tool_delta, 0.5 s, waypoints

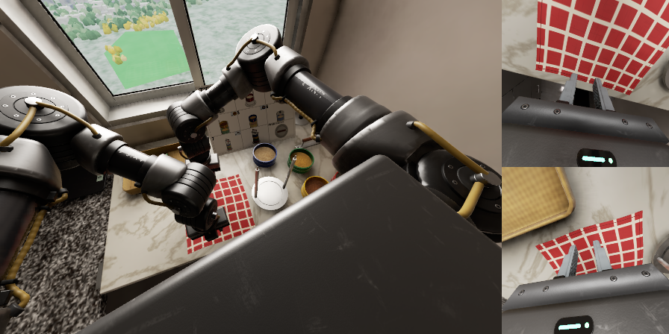R -166 581 318, -1 100 -1, 98 1 21, 30. L -121 581 122, 0 100 1, 92 0 38, 30. Base. Camera 643, 0 84 54, 100 0 0

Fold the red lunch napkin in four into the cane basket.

R496505504499501491500 L485519505501499510500
